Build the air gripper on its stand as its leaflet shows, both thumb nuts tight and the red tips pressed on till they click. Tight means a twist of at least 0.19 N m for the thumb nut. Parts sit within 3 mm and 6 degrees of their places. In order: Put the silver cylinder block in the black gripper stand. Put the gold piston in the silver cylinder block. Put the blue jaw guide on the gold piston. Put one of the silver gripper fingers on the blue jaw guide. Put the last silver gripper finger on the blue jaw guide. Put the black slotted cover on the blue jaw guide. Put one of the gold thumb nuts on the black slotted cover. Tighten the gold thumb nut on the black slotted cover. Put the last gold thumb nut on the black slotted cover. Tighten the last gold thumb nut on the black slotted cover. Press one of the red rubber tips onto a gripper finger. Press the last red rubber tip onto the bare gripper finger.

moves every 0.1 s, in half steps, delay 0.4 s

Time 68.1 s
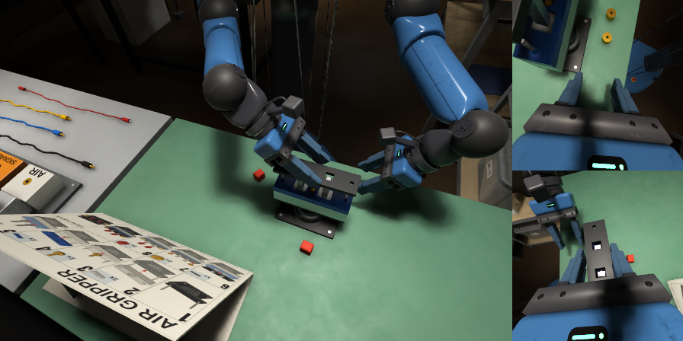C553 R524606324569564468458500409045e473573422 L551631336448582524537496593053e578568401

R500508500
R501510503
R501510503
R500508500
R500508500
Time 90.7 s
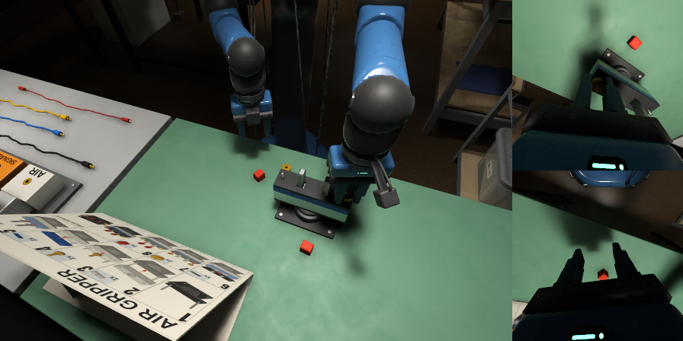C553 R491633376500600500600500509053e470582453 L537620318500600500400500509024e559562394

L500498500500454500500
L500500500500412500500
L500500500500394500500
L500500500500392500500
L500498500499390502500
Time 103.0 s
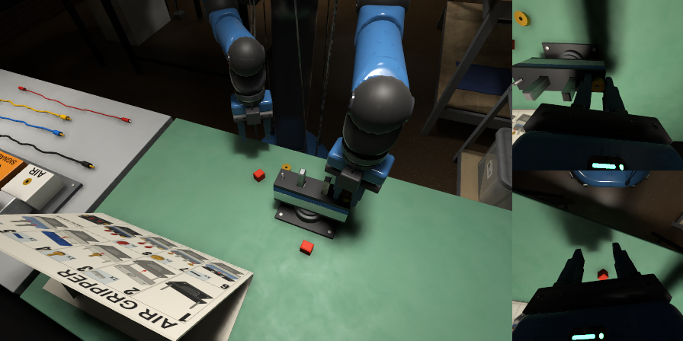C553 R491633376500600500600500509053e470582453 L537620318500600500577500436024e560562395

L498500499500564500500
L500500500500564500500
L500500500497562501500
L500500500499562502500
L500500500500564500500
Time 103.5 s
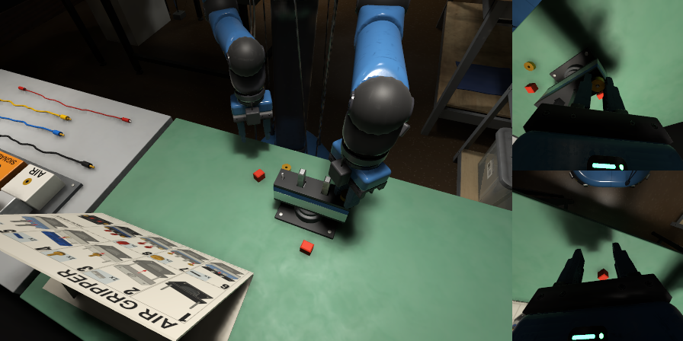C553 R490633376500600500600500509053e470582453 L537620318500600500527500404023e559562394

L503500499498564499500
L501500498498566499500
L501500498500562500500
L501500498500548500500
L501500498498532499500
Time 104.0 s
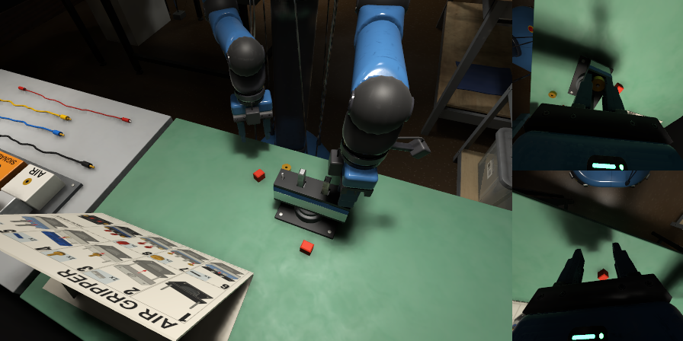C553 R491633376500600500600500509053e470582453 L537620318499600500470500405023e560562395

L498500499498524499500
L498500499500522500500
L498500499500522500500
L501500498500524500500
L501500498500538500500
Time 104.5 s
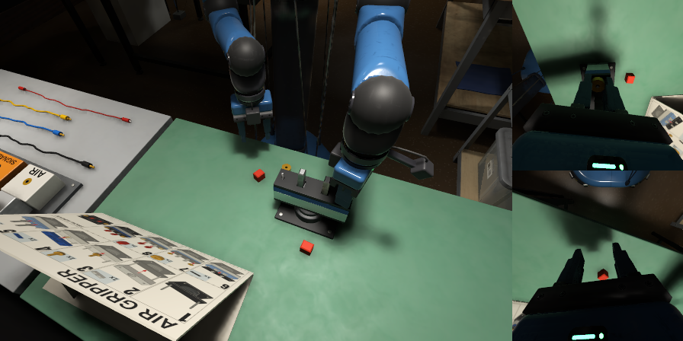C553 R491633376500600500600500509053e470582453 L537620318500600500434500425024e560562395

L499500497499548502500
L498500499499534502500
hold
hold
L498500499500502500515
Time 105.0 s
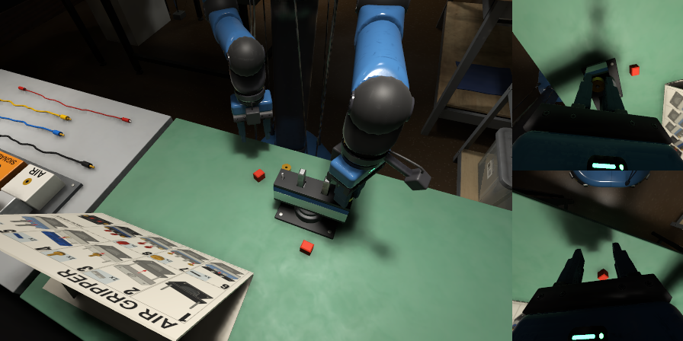C553 R491633376500600500600500509053e470582453 L537620318500600500415500447023e560562394

L498500499500502500511
hold
hold
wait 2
L500498500
L502484501
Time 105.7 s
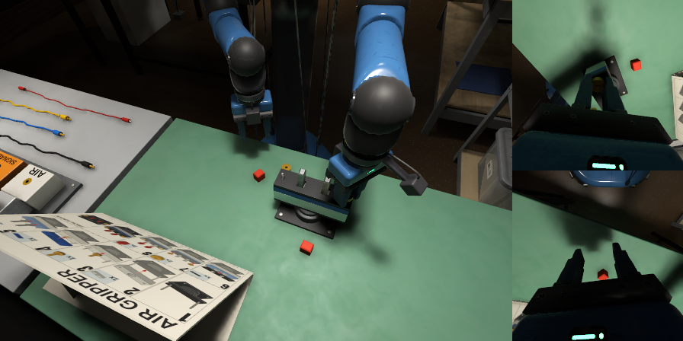C553 R491633376500600500600500509053e470582453 L537620318499600500412500452032e559562394

L502468501
L501456503
L499448502
L500452500
L500464500
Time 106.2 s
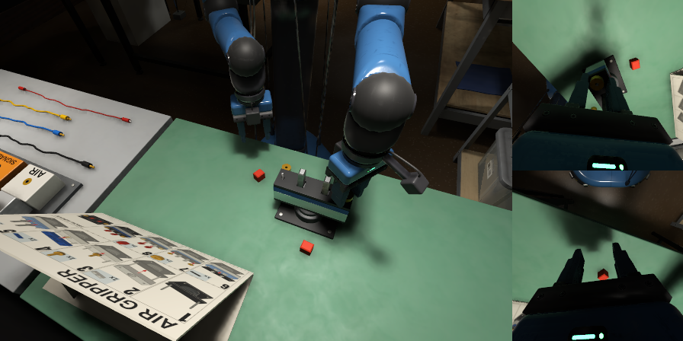C553 R491633376500600500600500509053e470582453 L537617318499600500412500452033e560562394

L500480500
hold
hold
hold
L500516500
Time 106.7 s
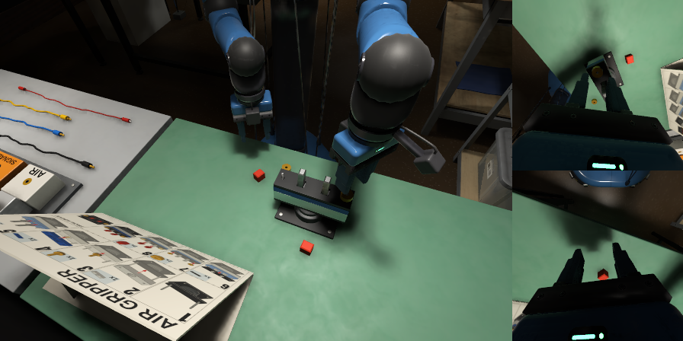C553 R491633376500600500600500509053e470582453 L537606318499600500412499452033e559561393

L500534500
L499546502
L500548500
L500542500
L500530500
L500516500
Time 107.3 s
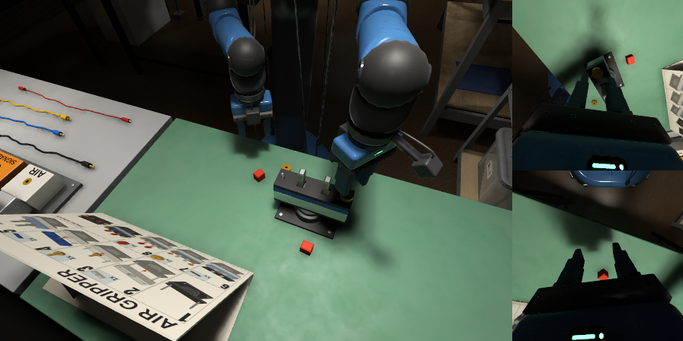C553 R491633376500600500600500509053e470582453 L537611318499600500412500452033e559561394

hold
hold
L499498502498500499480
hold
L500500500
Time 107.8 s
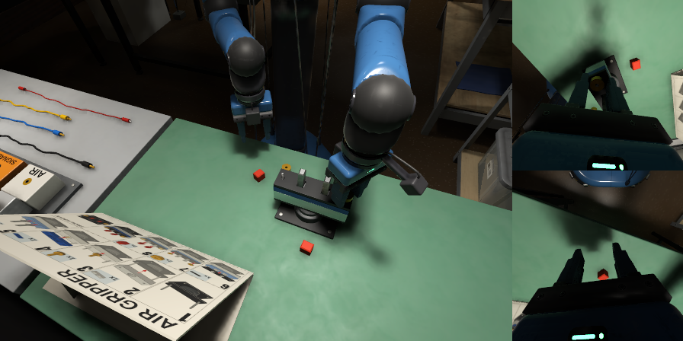C553 R491633376500600500600500509053e470582453 L537620318499600500412500452033e560562394

hold
hold
hold
hold
hold
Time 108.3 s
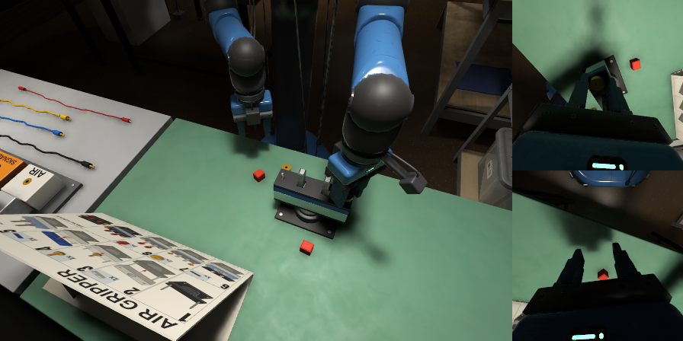C553 R491633376500600500600500509053e470582453 L537620318500600500412500452023e560562395

L498500499500514500500
L498500499500528500500
L498500499500536500500
L498500499500536500500
L498500499499534502500
L498500499499532502500
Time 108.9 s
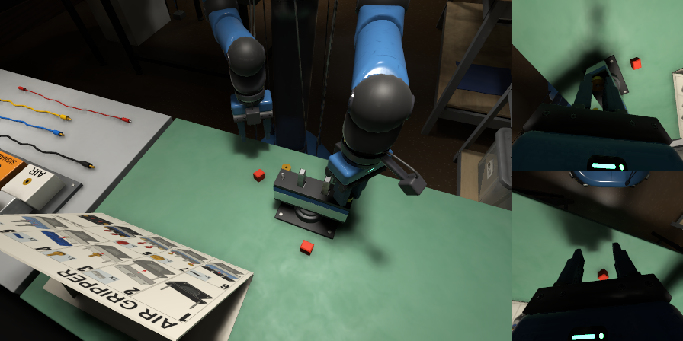C553 R491633376500600500600500509053e470582453 L537620318500600500407500463023e559562395

L498500499500522500500
hold
hold
L498498499500500500515
L498498499500500500509
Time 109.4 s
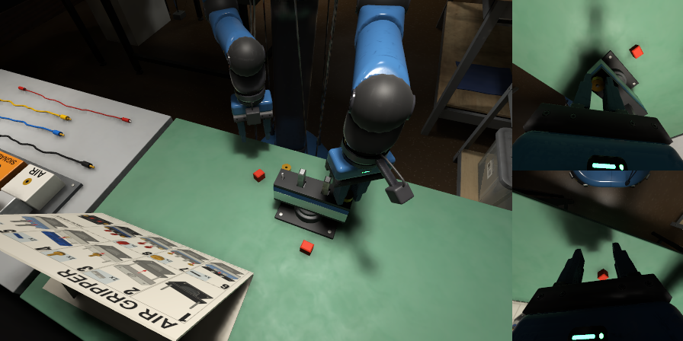C553 R491633376500600500600500509053e470582453 L537620318500600500401500486024e560562395

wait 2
L499500502
hold
L502498501
L502484501
L500468500
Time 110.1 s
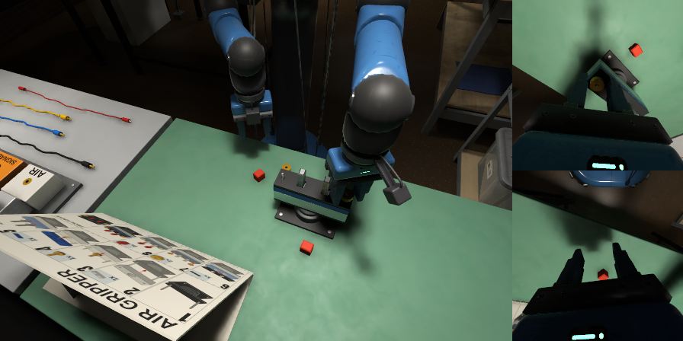C553 R490633376500600500600500509053e470582453 L537620318500600500401500486033e559562394

L500454500
L500446500
L500452500
L500464500
L502480501
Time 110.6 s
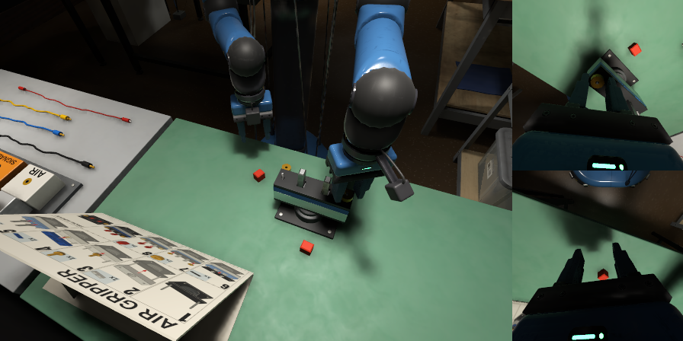C553 R491633376500600500600500509053e470582453 L537614318500600500401500486033e559562394

hold
hold
hold
R514504488 L504504506501490503517
R529508473 L508508512502476505500
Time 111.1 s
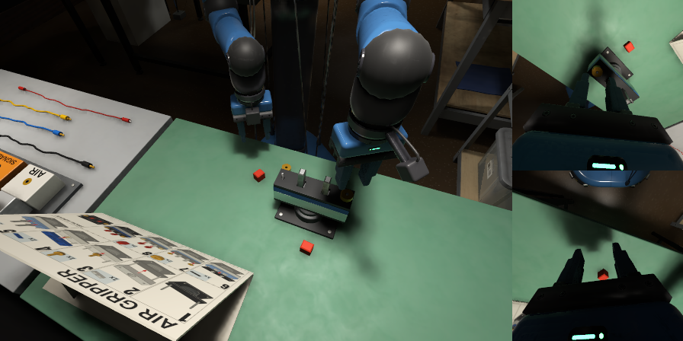C553 R491633376500600500600500509053e470582453 L537605318500600500401500486033e559561393

R544512456 L514514514506464507500
R558514444 L519516517508458508500
R562516439 L518518518508456508500
R559516442 L518518520508456508500
R544512456 L518516520510456506500
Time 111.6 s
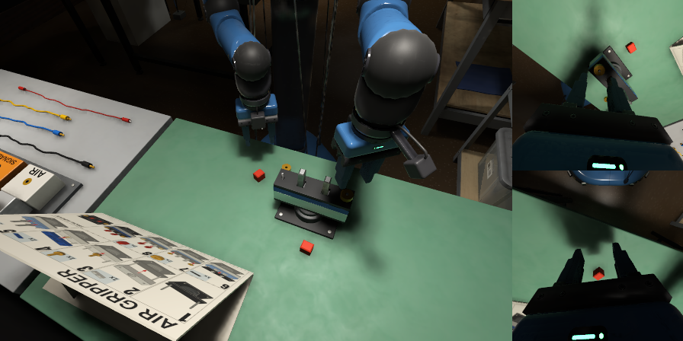C553 R496635370500600500600500509053e473581446 L539607320497600502404497471050e561562395

R529506471 L517516522510454506500
R514502486 L518514520510454506500
L515516521511456505500
L516516520511456505500
L518516520513456505500
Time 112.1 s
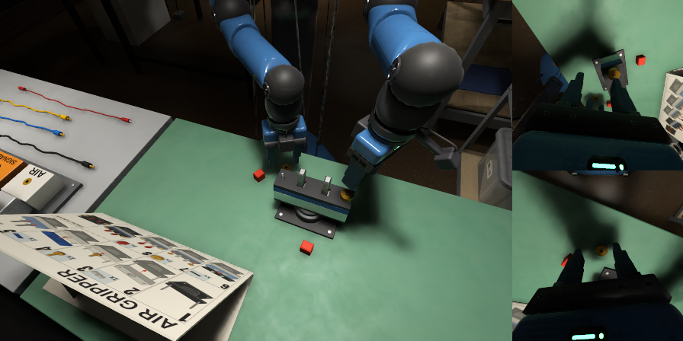C553 R510639357500600500600500509053e480576431 L544612325488599507426496433050e566566399

L518516518514458504500
L518516518514458504500
L516520520516456504500
L516524518516456502500
L511534515516460502500
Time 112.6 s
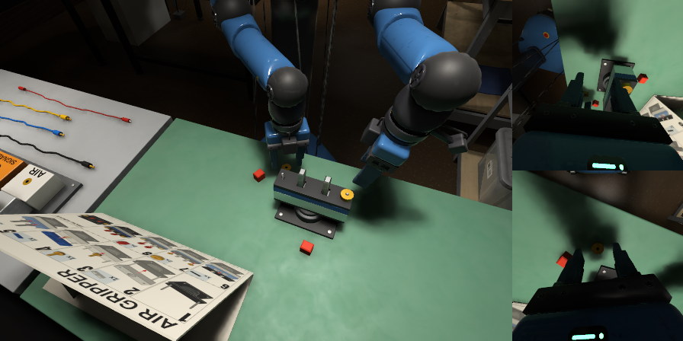C553 R510639356500600500600500509053e480576430 L548617330480597511460502408050e570569403

L508546512514464502500
L504546506513472501500
L501536503508482501500
L500518500503490499500
hold
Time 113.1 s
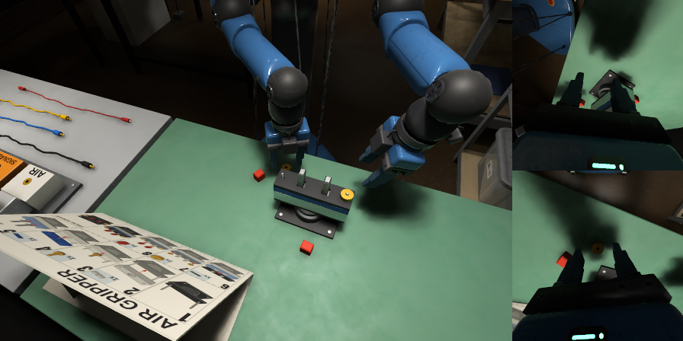C553 R510639356500600500600500509053e480576430 L552627335471594516501517402050e573570405

L499500502500500500500
hold
R502502501500500500492
R500512500
R500524500
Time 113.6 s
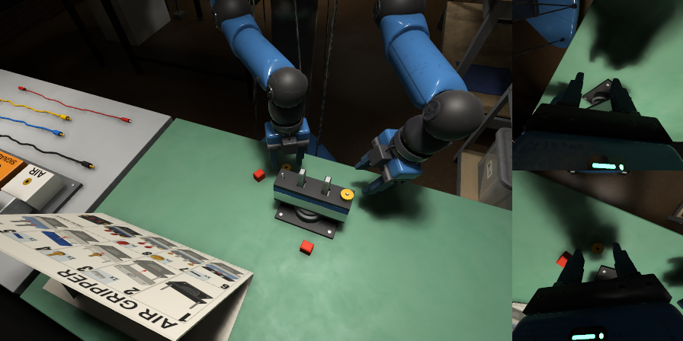C553 R510639356500600500600500509053e480576430 L552630335470594517507520402050e573570405

R500528500
R500526500 L500498500
R500514500
hold
R499500502
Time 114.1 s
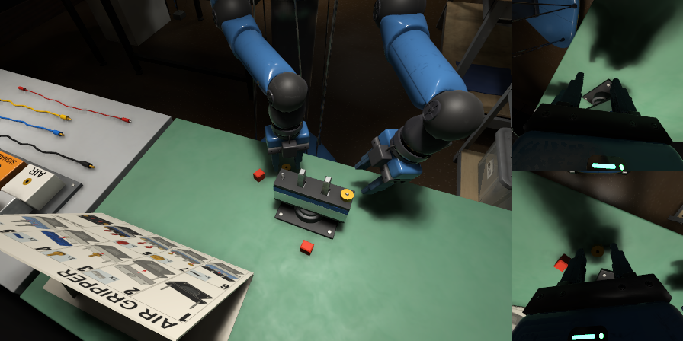C553 R510643356500600500600500509045e481576430 L552630335470594517507520402050e573570405

R499500502500498500468 L500500500
hold
hold
hold
hold
hold
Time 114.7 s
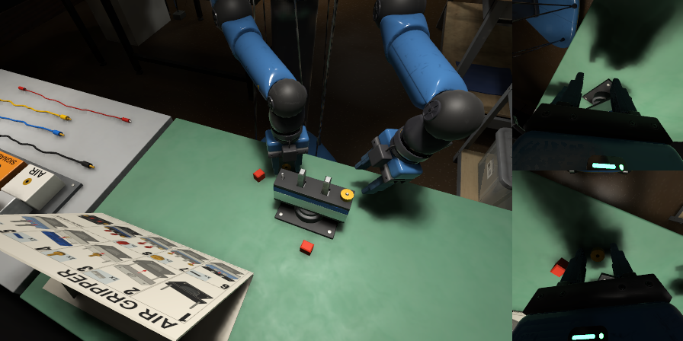C553 R510645356500600500599500510045e481576430 L552630335470594517507520402050e573570405

hold
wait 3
R500482500500494500500
R500460500500486500500
R500438500500478500500
R499426497500470500500
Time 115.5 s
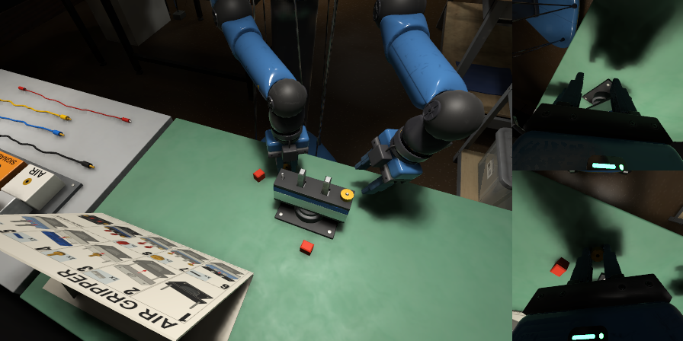C553 R510645356500600500599500510024e481576430 L552630335470594517507520402050e573570405

R499426493502468501500
R499432487502466501500
R498442480500466500500
R497452477500466500500
R496460472500466500500
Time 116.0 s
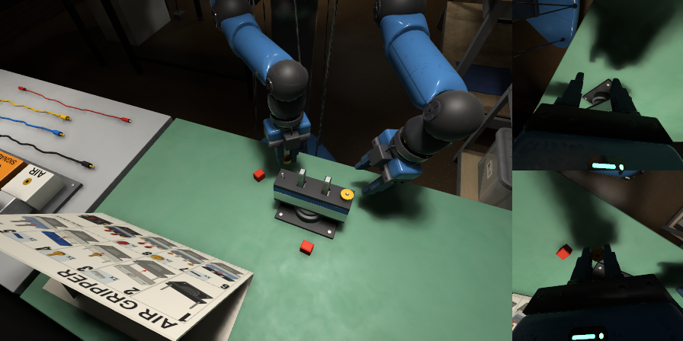C553 R510631356500600500596500529024e481576430 L552630335470594517507520402050e573570405

R496466468500466500500
R494474463499466502500
R493480460499466502500
R494484458500466500500
R494484456500466500500
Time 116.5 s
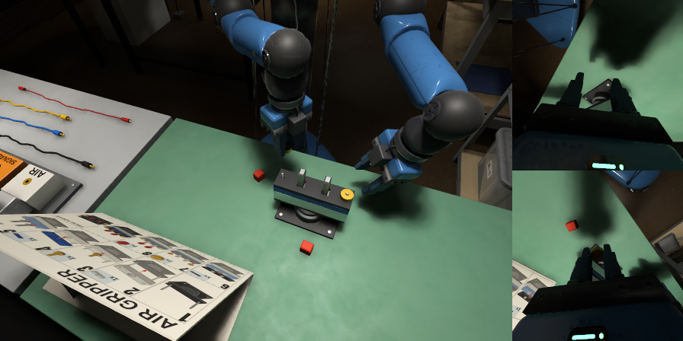C553 R509617349500600500581500558024e482572422 L552630335470594517507520402050e573570405

R494486458500466500500
R493490460500466500500
R495500470498472499500
R497510481498480499500
R499510493
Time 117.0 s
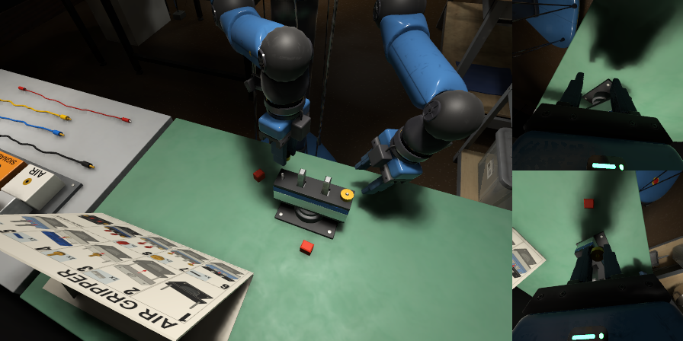C553 R507612338500600500558500581024e484566412 L552630335470594517507520402050e573570405

R500504500500498500500
hold
R500498500
hold
R500502500
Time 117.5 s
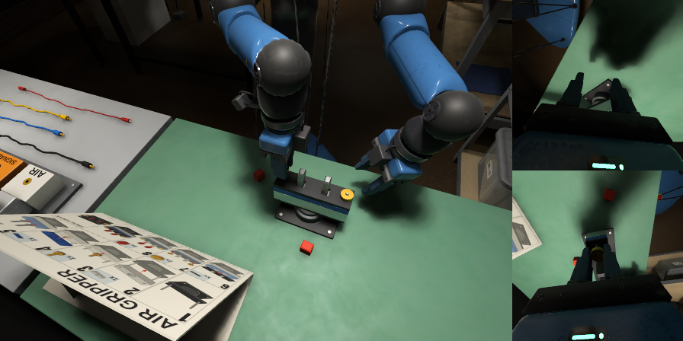C553 R506613332500600500542500591024e484564408 L552630335470594517507520402050e573570405

R498508499
R498510499
R500510500
R501510503
R499510502
R500510500
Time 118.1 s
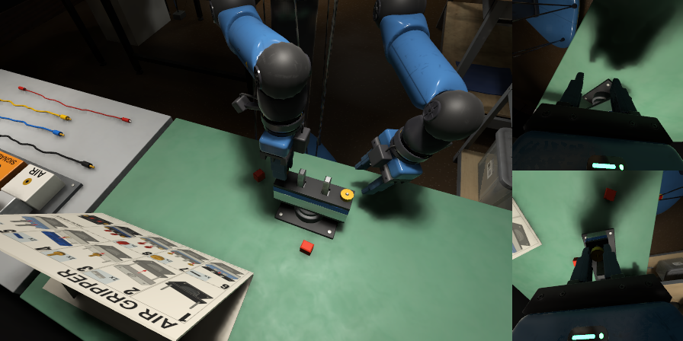C553 R506615332500600500542500591024e484564408 L552630335470594517507520402050e573570405

R500508500
R500508500
R499510502
hold
hold
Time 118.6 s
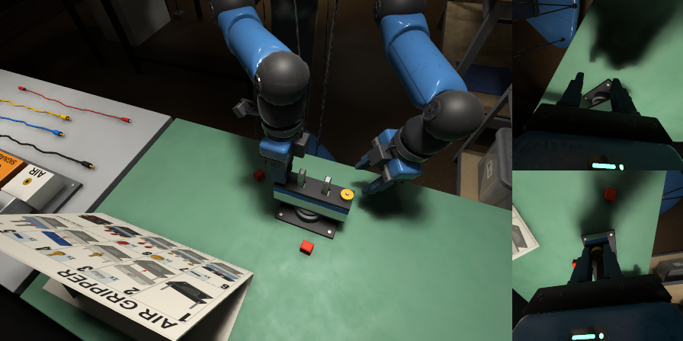C553 R506618332500600500542500591024e484564409 L552630335470594517507520402050e573570405

R500502500
R500500500500506500500
R500500500500542500500
R500500500500580500500
R500500500500596500500
R500500500500600500500
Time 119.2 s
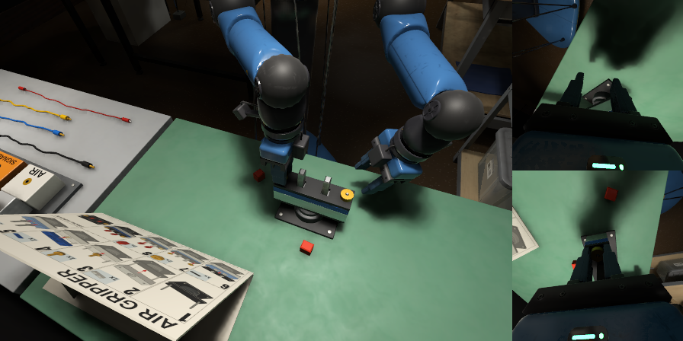C553 R506618332500600500542500591024e484564409 L552630335470594517507520402050e573570405

R500500500500600500500
R500500500500600500500
R500500500500600500500
R500500500500600500500
R500500500500600500500
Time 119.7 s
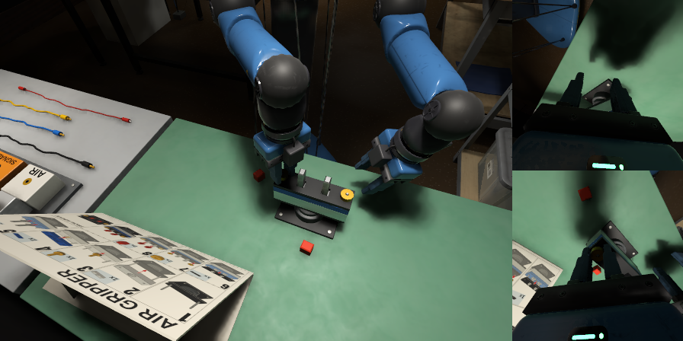C553 R506618332500600500594500535024e484564409 L552630335470594517507520402050e573570405

R500500500500600500500
R500500500500600500500
R500500500500600500500
R500500500500602500500
R500500500500600500500
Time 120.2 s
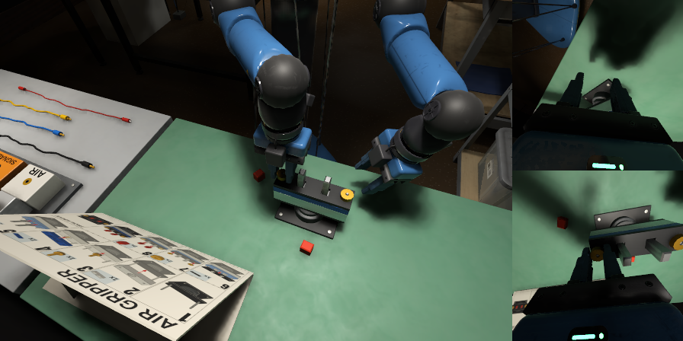C553 R506618332500600500583500444024e484564409 L552630335470594517507520402050e573570405

R500500500500600500500
R500500500500600500500
R500500500500600500500
R500500500500600500500
R500500500500600500500
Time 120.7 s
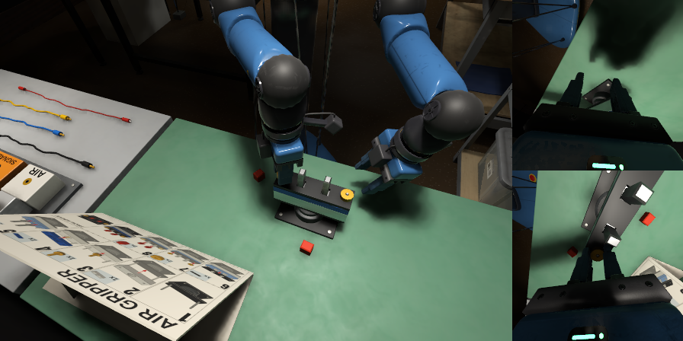C553 R506618332500600500503500400024e484564409 L552630335470594517507520402050e573570405

R500500500500594500514
R500500500500558500508
R500500500500520500500
hold
hold
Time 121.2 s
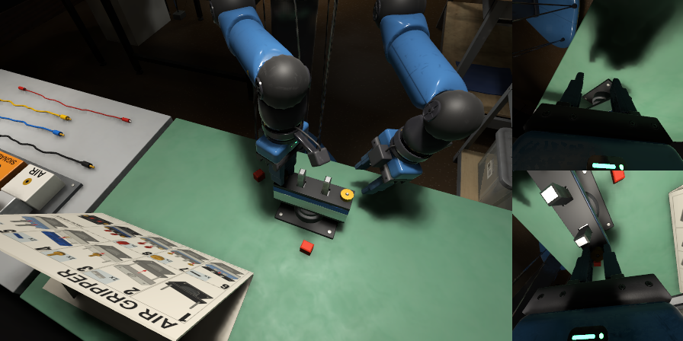C553 R506618332500600500421500439024e484564408 L552630335470594517507520402050e573570405

hold
R499500502500492500500
R499500502500454500500
R500500500500414500500
R500500500500394500500
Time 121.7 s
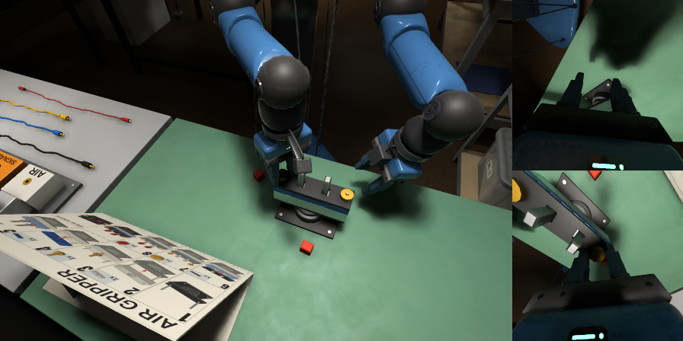C553 R506619332500600500411500454032e484564408 L552630335470594517507520402050e573570405

R500498500500390500500
R500498500500390500500
R500500500500390500500
R500500500500390500500
R499500502500390500500
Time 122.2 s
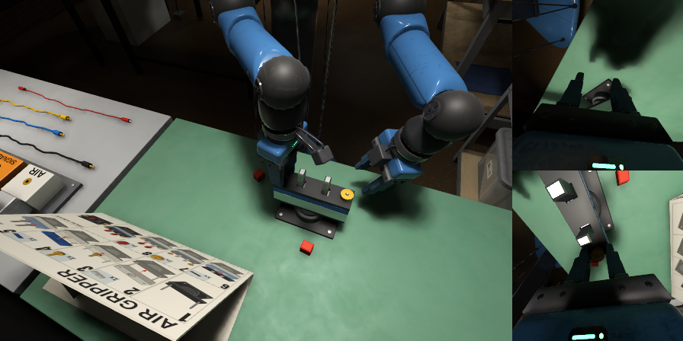C553 R506619332500600500458500409032e484564408 L552630335470594517507520402050e573570405

R499500502500392500500
R500500500500390500500
R500498500500390500500
R500498500502390501500
R500500500502390501500
